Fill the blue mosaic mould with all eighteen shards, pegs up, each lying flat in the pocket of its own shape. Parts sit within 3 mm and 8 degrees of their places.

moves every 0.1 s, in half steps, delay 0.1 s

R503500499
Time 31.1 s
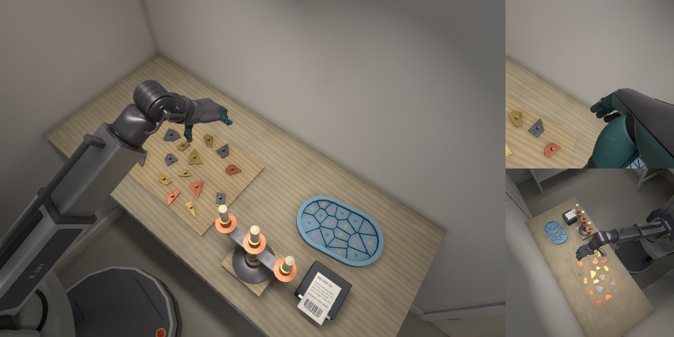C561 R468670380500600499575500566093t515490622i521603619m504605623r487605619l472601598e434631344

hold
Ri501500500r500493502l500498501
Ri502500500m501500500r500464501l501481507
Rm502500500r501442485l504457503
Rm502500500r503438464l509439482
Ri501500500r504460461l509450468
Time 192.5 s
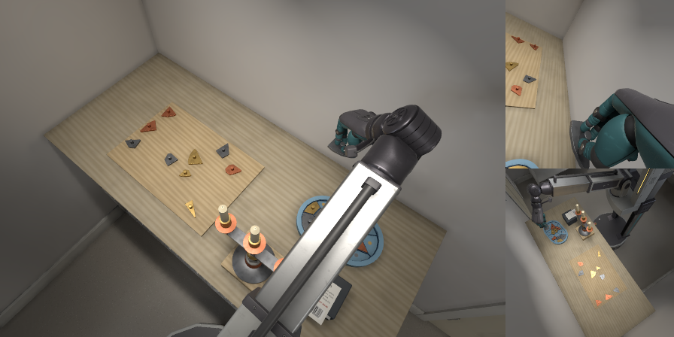C561 R558652351500600501473499596006t516538622i523561623m506558623r492530572l483531565e552609308

R568558445498492499500
R560576455498494499500
R552588467500496500500
R545592475500496500500
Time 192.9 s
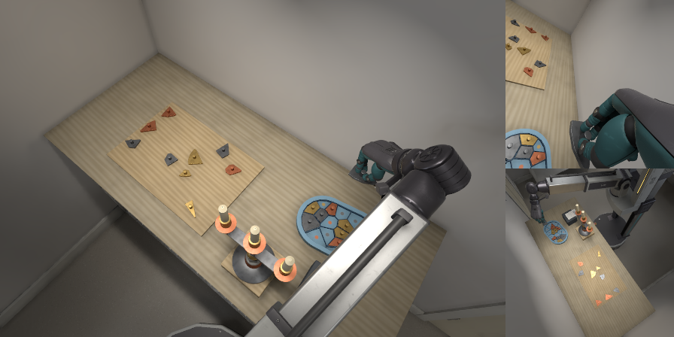C561 R572667340500600500468500595006t516538622i523561623m506558623r492530572l483531565e566620299

R540596478
R536598477498498499500
R530598475498496499500
R529598472500496500500
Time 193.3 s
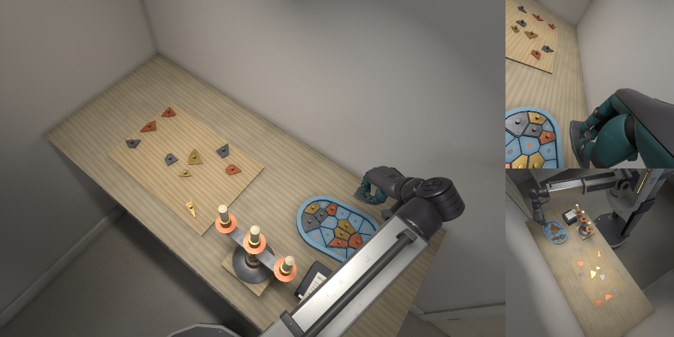C561 R579686335500600500466500594006t516538622i523561623m506558623r492530572l483531565e574639295

R525598466500492500500
R519594458501488498500
R512584447501480498500
R507574439498472499500
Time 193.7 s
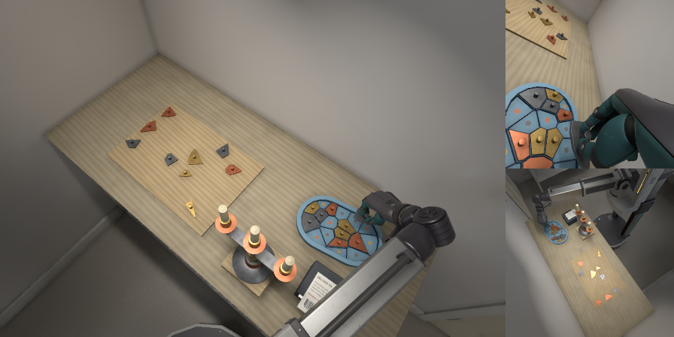C561 R585710326500600501458499591006t516538622i523561623m506558623r492530572l483531565e580657289

R501550437498466499500
R496530439500464500500
R497526444500466500500
R498532451497470501500
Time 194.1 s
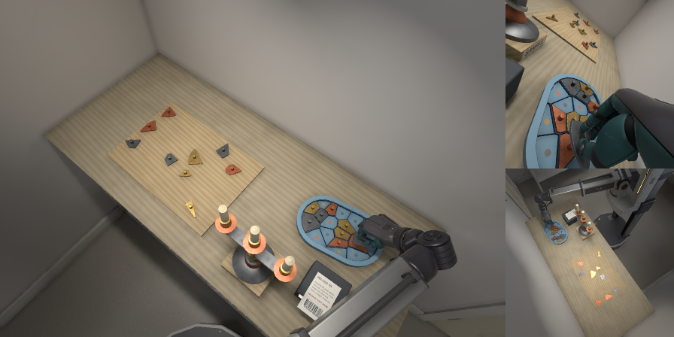C561 R585720314500600501439499579006t516538622i523561623m506558623r492530572l483531565e584668280

R501534468497480501500
R500528487
R499516496
R501508498
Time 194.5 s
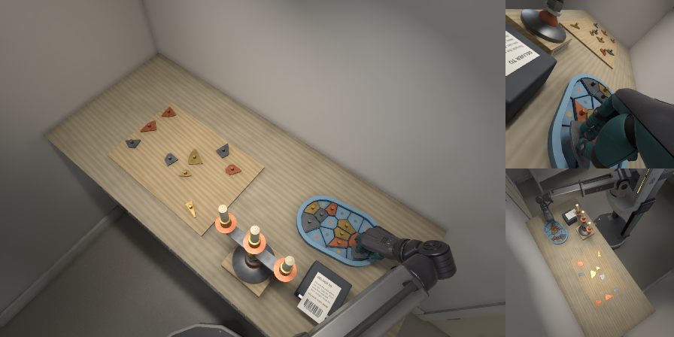C561 R585727307500600500428500569006t516538622i523561623m506558623r492530572l483531565e587674277

hold
R502500501500498500500
hold
hold
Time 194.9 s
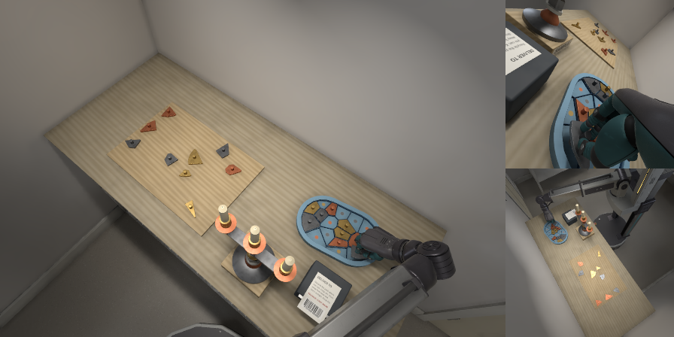C561 R585728307500600500427500568006t516538622i523561623m506558623r492530572l483531565e587675277

hold
hold
R500500500
hold
R500500500
R500500500
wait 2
R500502500
R498506499
R498510499
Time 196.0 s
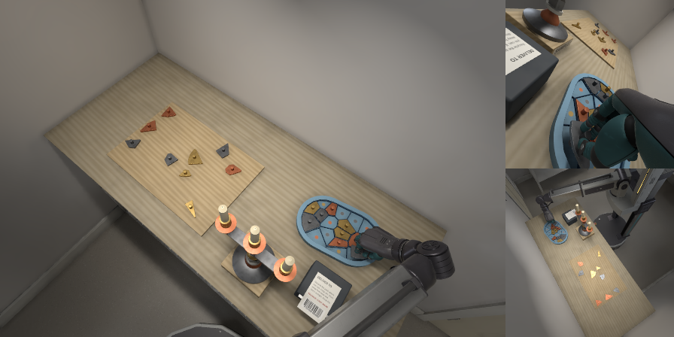C561 R584728307500600500427500568006t516538622i523561623m506558623r492530572l483531565e586675277

R497510501
R499510502
R500510500
R503510499
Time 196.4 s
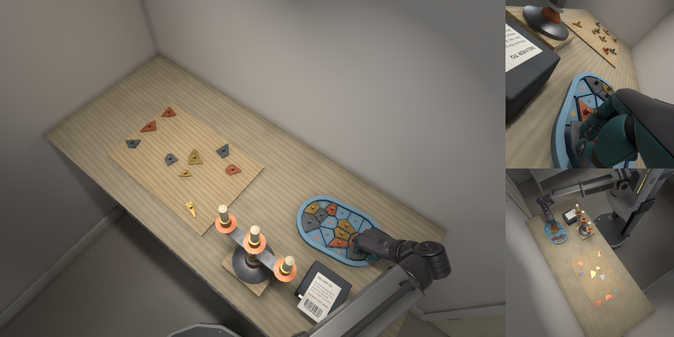C561 R584730307500600500427500568006t516538622i523561623m506558623r492530572l483531565e586677278

R503510499
R500512500
R500512500
R500510500
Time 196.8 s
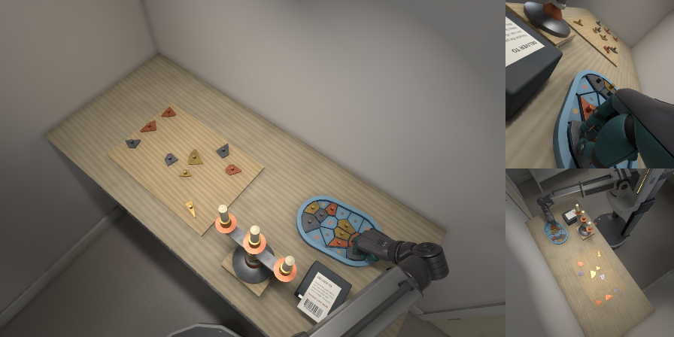C561 R584733307500600500427500568006t516538622i523561623m506558623r492530572l483531565e586679278

R501510498
R503508499
hold
R500500500
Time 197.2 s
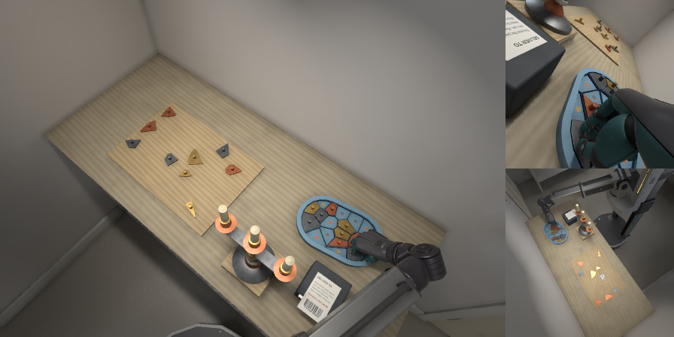C561 R584735307500600500427500568006t516538622i523561623m506558623r492530572l483531565e586681277

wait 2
Rt500502500m500498500
Rt501500500m500501500r500500499
Rt500499500i500501500r500501500
Rr499500500
Rt500499500i500502501m500502500r500499500
Rt500498500i500503500m500502500r500499500
Rt500495500i500505500m500507500l500500501
Rt500495500m500505500r500501502l500501502
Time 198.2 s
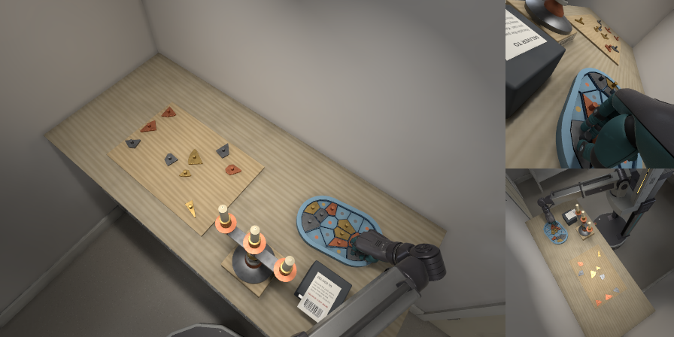C561 R584735307500600500427500568011t516536622i523563623m506560623r492530573l483531565e586681277

Ri500501500r499501503
Rl500501502
Rt500499500r499501503l500501502
hold
R502492501l500500502
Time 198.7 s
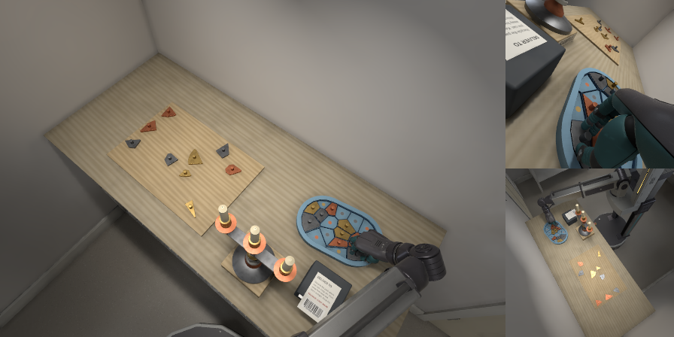C561 R584735307500600500427500568019t515531622i523565623m506565623r491531577l482533568e586681277

R502478501
R502456507500504500500
R502436518500512500500l500500501
R503440533500520500500l500500501
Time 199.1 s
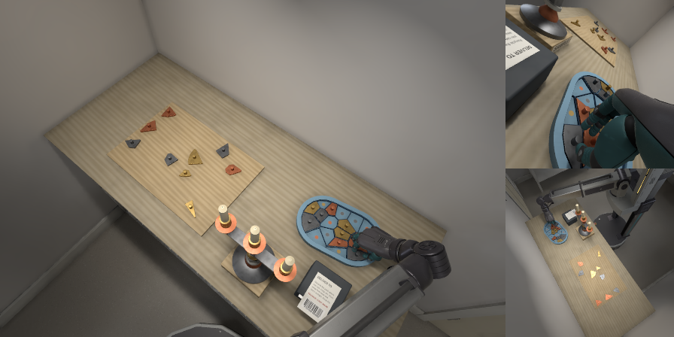C561 R584730308500600500428500569019t515531622i523565623m506565623r491532578l482532569e586677278

R507462547499530502500
R507468558500534500500l500500501
R506460561500536500500
R502442560500532500500
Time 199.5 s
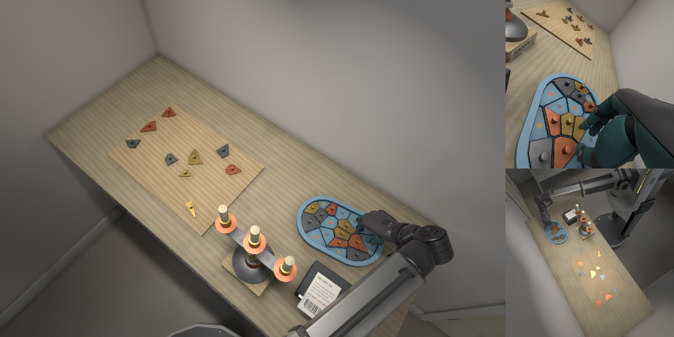C561 R585718319500600499446500584019t515531622i523565623m506565623r491532578l482532570e583668283

R497424556503526499500
R490412547503520499500l501500501
R483408536502512501500
R479404531500506500500
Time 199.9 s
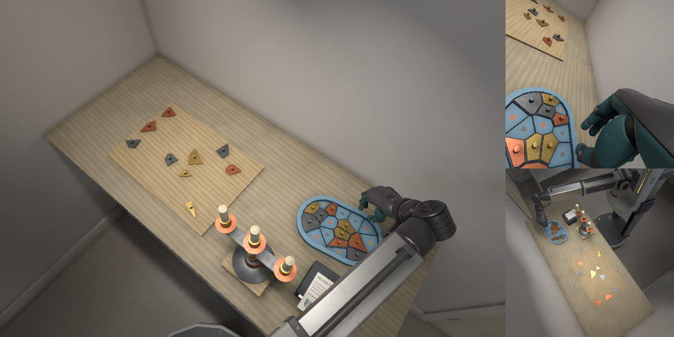C561 R584703330500600500462500592019t515531622i523565623m506565623r491532578l482532570e578654290

R475404527500504500500
R472404524502504501500
R469406523502504501500
R464408525500504500500
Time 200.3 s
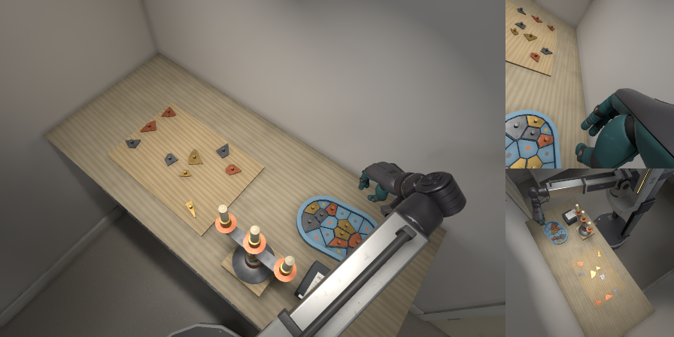C561 R577679337500600500466500594019t515531622i523565623m506565623r491532578l482532570e573635295

R460412530499506502500
R456422542499510502500
R449432554500514500500
R445450565502516501500
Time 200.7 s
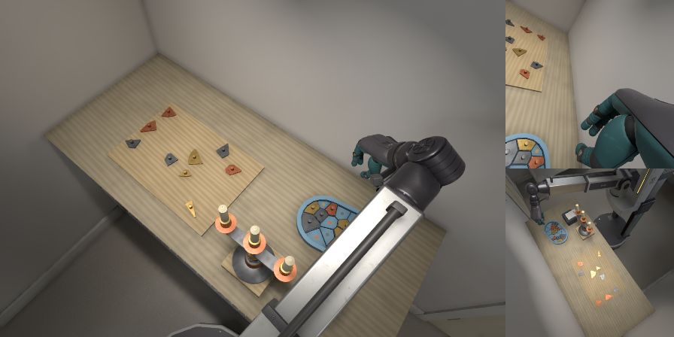C561 R567661345500600499472501596019t515531622i523565623m506565623r491532578l482532570e563618301

R442470575502520501500
R438482580502524501500
R438490580502524501500
R436496579500524500500
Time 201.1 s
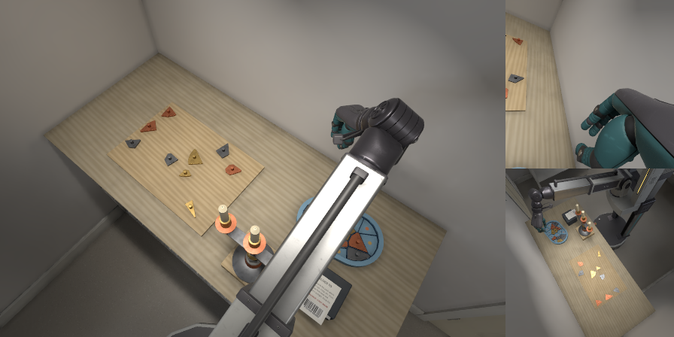C561 R553654362500600500488500599019t515531622i523565623m506565623r491532578l482532570e549611314

R433500576500526500500
R428500572502526501500
R424500566503526499500
R424500560503526499500
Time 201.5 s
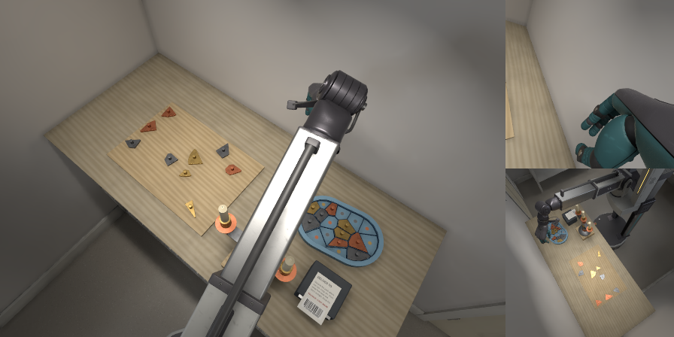C561 R537654379500600499508501600019t515531622i523565623m506565623r491532578l482532570e531611328

R423500556502526501500
R439498542500520500500
R459498526500514500500
R479500512
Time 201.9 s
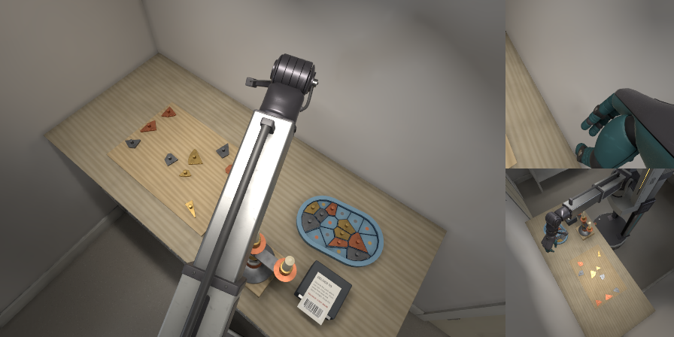C561 R523654389500600499524501597019t515531622i523565623m506565623r491532578l482532570e512611339

R493500502
hold
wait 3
R504500499
hold
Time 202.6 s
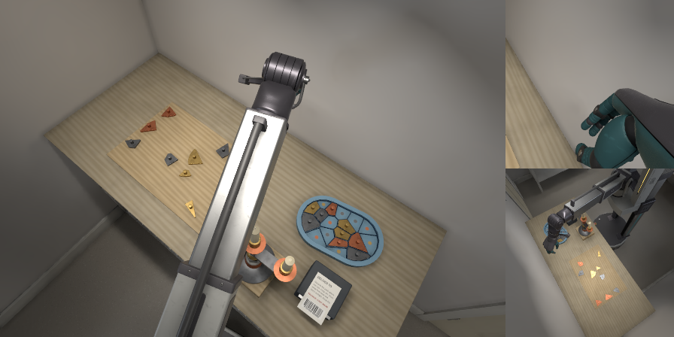C561 R520654390500600500527500596019t515531622i523565623m506565623r491532578l482532570e508611340

hold
hold
B499503500
B498510500
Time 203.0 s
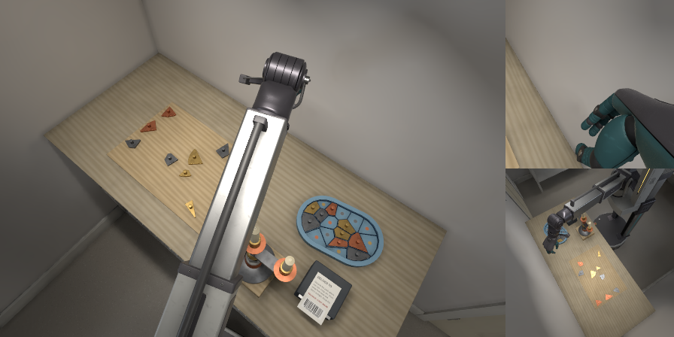C561 R520654390500600500527500596019t515531622i523565623m506565623r491532578l482532570e509611340

B496520500
R499500502 B493530500
B491538500
B490543500
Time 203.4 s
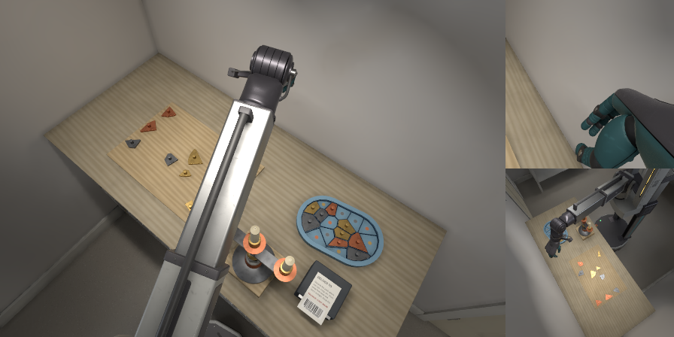C561 R512654397500600500527500596019t515531622i523565623m506565623r491532578l482532570e502611345

B490547500
B490547500
B490545500
B490542500
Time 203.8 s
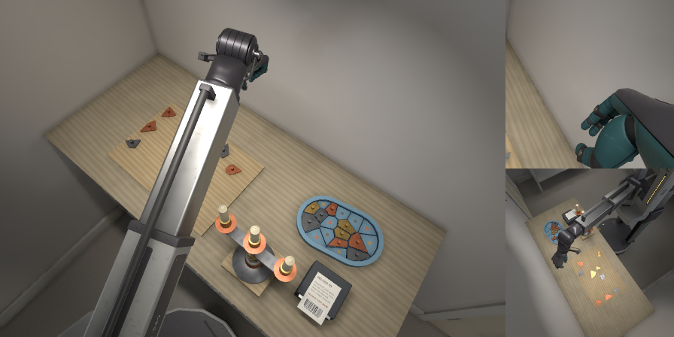C561 R495654410500600500527500596019t515531622i523565623m506565623r491532578l482532570e486611357

B492536500
B494527499
B496518499
hold
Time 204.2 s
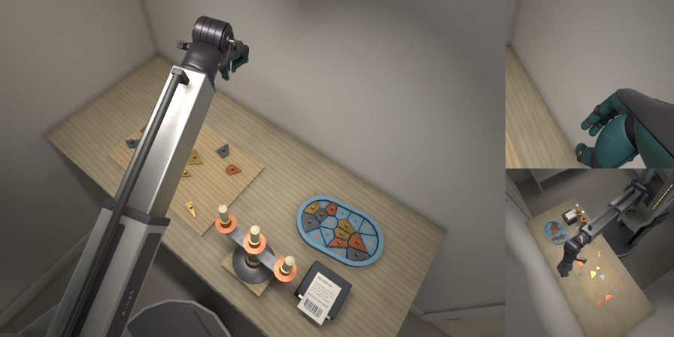C561 R484654418500600500527500596019t515531622i523565623m506565623r491532578l482532570e473611367

hold
hold
hold
hold
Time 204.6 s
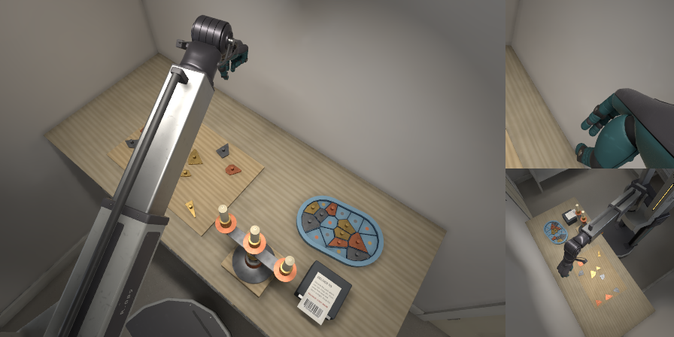C561 R483654418500600500527500596019t515531622i523565623m506565623r491532578l482532570e472611368

R490500505500504500500
R475498510500512500500
R450498521500522500500
R429500528500528500500
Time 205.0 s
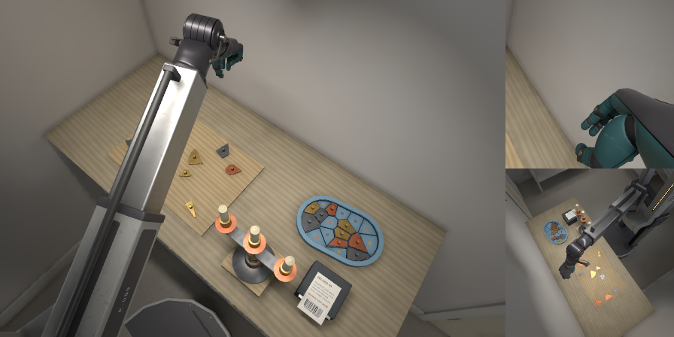C561 R479654420500600500533500594019t515531622i523565623m506565623r491532578l482532570e468611369

R413504529500532500500
R407508524500534500500
R406520520500534500500
R409536519500534500500
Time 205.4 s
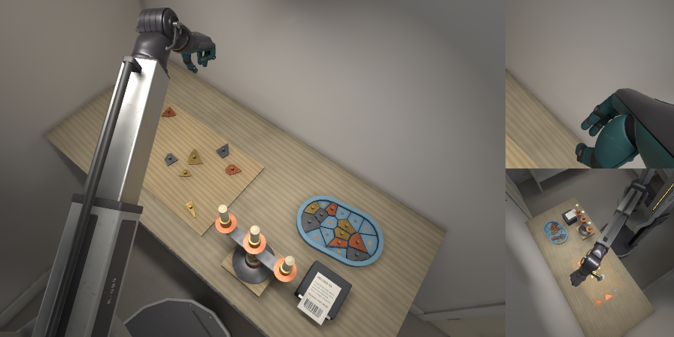C561 R459656426500600500556500583019t515531622i523565623m506565623r491532578l482532570e446612376

R414548516500532500500
R418558511500528500500
R421564506500526500500
R425570503500524500500
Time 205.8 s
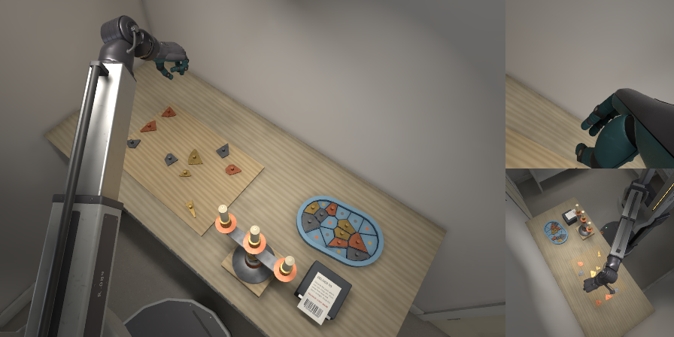C561 R439667429500600500574500568019t515531622i523565623m506565623r491532578l482532570e424620382

R428572500499522502500
R429572498499522502500
R429574492499522502500
R432574489500520500500
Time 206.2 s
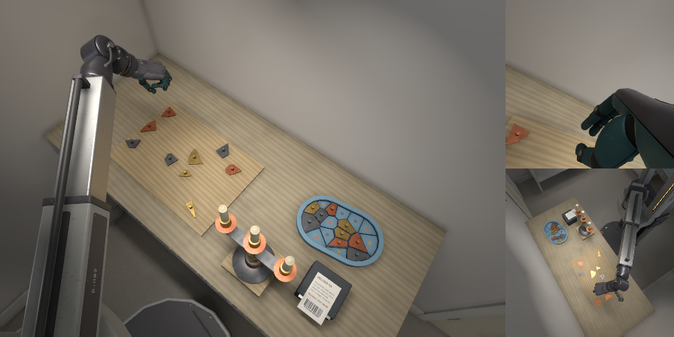C561 R423683429500600500585500553019t515531622i523565623m506565623r491532578l482532570e406634385

R431574484500520500500
R431572480499520502500
R430572475499520502500
R431570474499520502500
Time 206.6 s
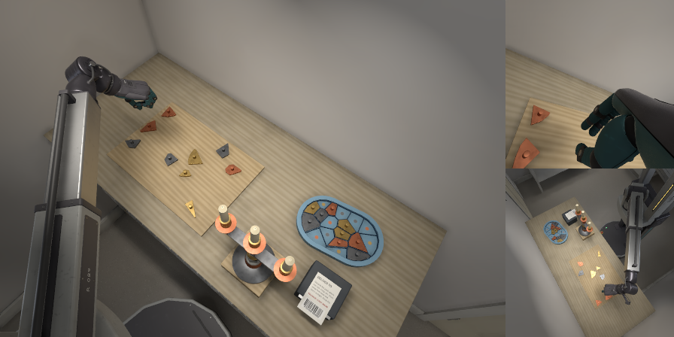C561 R407700424500600501592500539019t515531622i523565623m506565623r491532578l482532570e390649385

R432570470497520501500
R435568467498520499500
R445570470500516500500
R457572477499512502500
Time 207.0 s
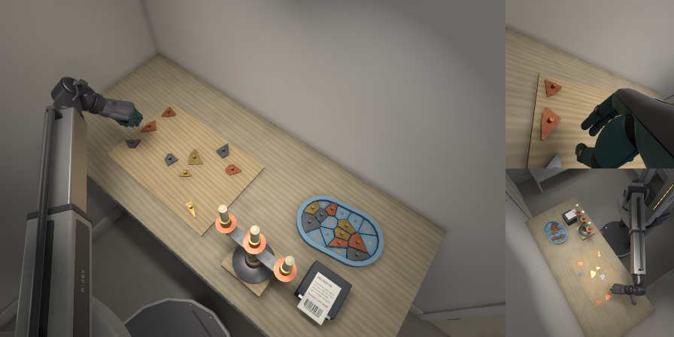C561 R393714418501600500596499526019t515531622i523565623m506565623r491532578l482532570e374662383

R477556486499508502500
R492534493
R501518498
hold
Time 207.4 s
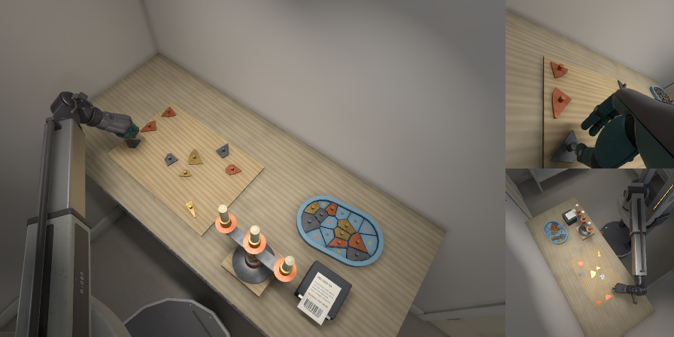C561 R387727415500600500598500520019t515531622i523565623m506565623r491532578l482532570e368673381

R504502499
hold
hold
R502498501
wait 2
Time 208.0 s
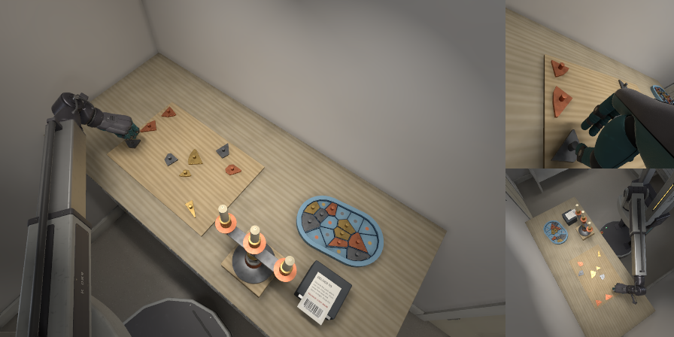C561 R387727415500600500598500520019t515531622i523565623m506565623r491532578l482532570e368674381

R502498501
hold
R502498501
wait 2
R500510500
R500520500497500501500
R500530500
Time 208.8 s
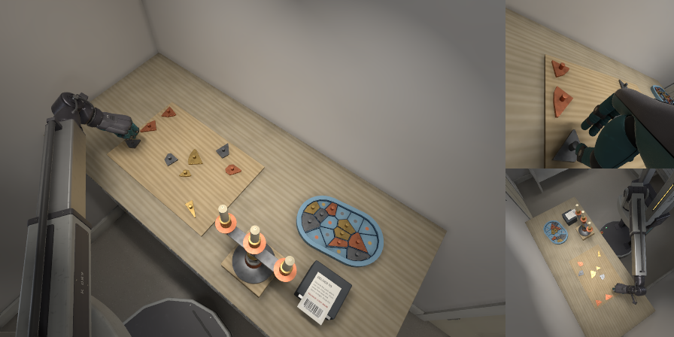C561 R386728415500600500598500520019t515531622i523565623m506565623r491532578l482532570e368675382

R503534499
R503528499
R502518501
R502510501
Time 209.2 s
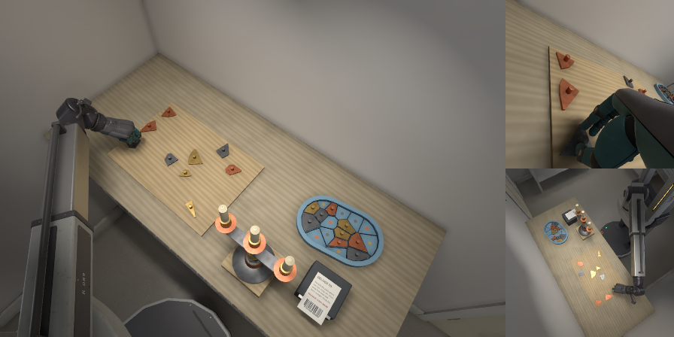C561 R386735415500600499598500520019t515531622i523565623m506565623r491532578l482532570e368680382

R503502499
hold
Rt500504500i500496500m500496500
Rt500505500i500494499m500494500
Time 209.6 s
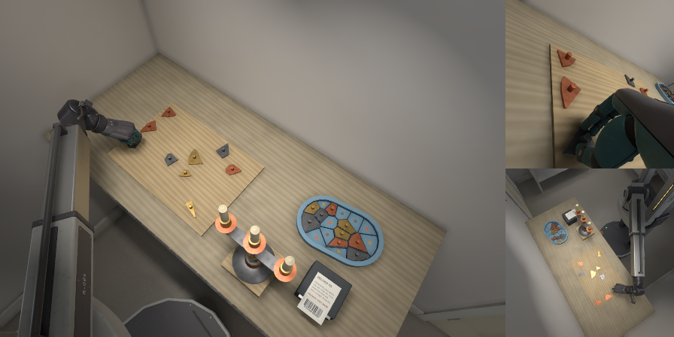C561 R386736415500600499598500520019t515531622i523565623m506565623r491532578l482532570e368682382

hold
Rt500504500m500494500
Rt500504500m500494500
Rt500502500m500494500
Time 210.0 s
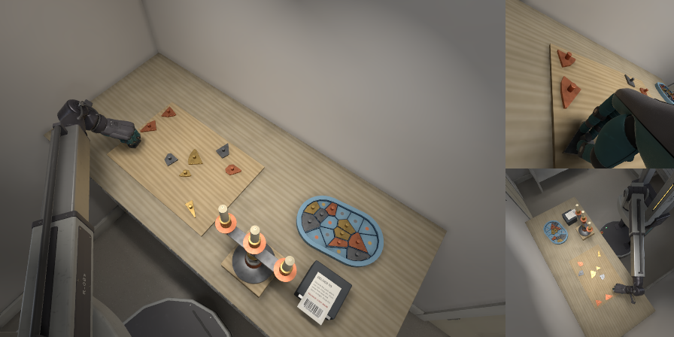C561 R386736415500600499598500520008t515535622i523559622m506559624r491532578l482532570e368682382

Rt499499500m500500499
hold
hold
Rt500504499i500503501m500496499
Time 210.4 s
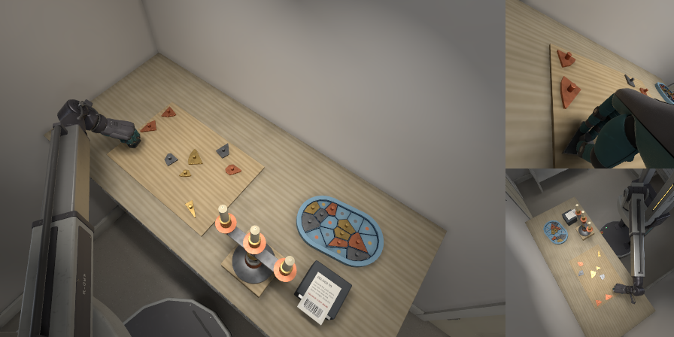C561 R386736415500600499598500520009t515534623i523559622m506558623r491532578l482532570e368682382

Rt500506498m500495499r500499497l501500498
Ri500502500r501499496l501500497
hold
Rr500499496l501500497
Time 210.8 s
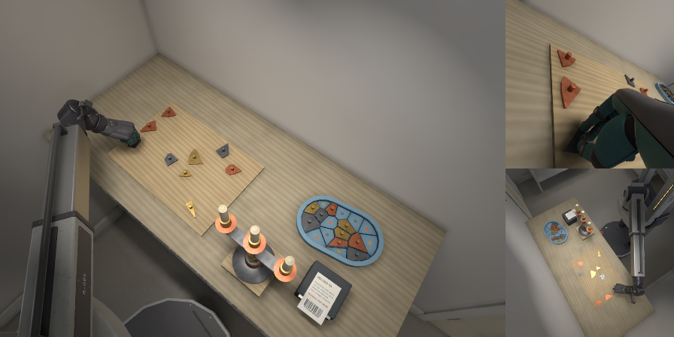C561 R386736415500600499598500520008t515536622i523562623m507557623r491531576l482532568e368682382

Rr500499496
hold
hold
R502484501503500499500
R504466501
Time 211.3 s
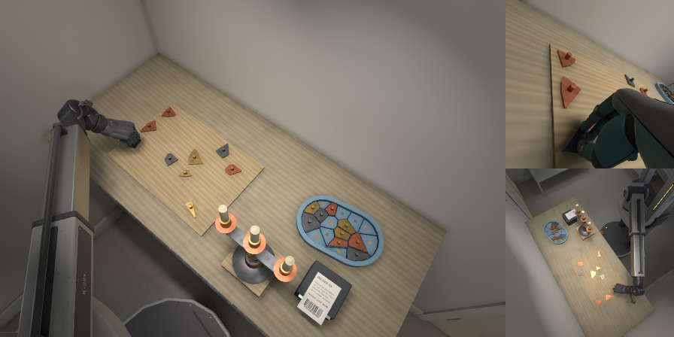C561 R386736415500600499598500520008t515536622i523562622m507557624r492530573l483532565e368682382

R511440504500498500500
R523418508500494500500
R541414515500490500500
R560418521500486500500
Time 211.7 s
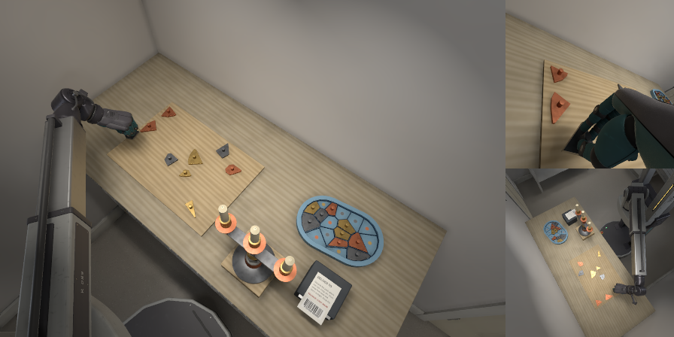C561 R389721416500600500597500524008t515536622i523562622m507557624r492530573l483532565e370671382

R569420522500482500500
R567418519500480500500
R569418516500482500500m499495498r500500498
R570418512503482499500
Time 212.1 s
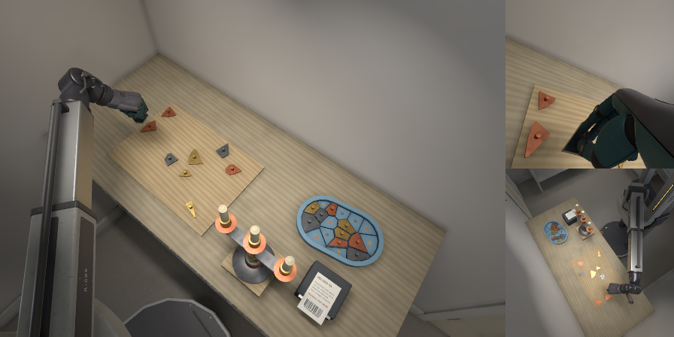C561 R403703421500600500593500537008t515536622i523562622m507557624r492530573l483532565e383655383

R568420507503482499500
R571418504500480500500
R570418499500480500500
R572420496500480500500
